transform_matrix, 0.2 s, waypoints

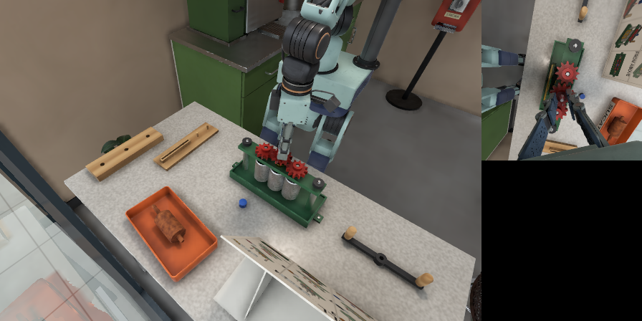R 401 97 190, 1 0 -100, 89 46 1, 23. Base. Camera 857 280 671, -55 -38 -75, -60 80 2
matrix: -0.460 0.888 0.008 0.401 0.888 0.460 0.003 0.097 -0.001 0.008 -1.000 0.190; gripper: 0.023
base: 0.000 0.000 0.000

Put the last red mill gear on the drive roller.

matrix: -0.460 0.888 0.009 0.401 0.888 0.460 0.003 0.097 -0.002 0.010 -1.000 0.176; gripper: 0.000
